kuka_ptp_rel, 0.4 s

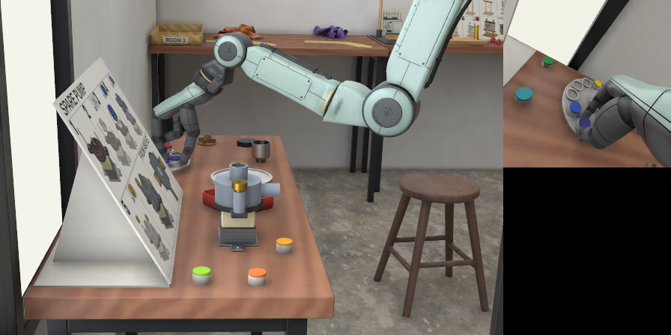R joints 14 11 100 4 -75 -6, 638 -109 32, 0 0 -100, 99 -14 0, 10, tips 20 35 148, 21 75 150, 8 54 76, -14 51 67. Torso joints 647. Base. Camera 331 1424 466, 9 -96 -28, -100 -10 2

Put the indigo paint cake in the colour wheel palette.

PTP_REL {A1 -0.01, A2 0.08, A3 0.17, A4 -0.01, A5 -0.25, A6 0.02}
GRIP(11.1)
SET_thumb({thumb_x -0.6, thumb_y -12.9, thumb_z 2.9})
SET_index({index_x -1.2, index_y 12.5, index_z 3.2})
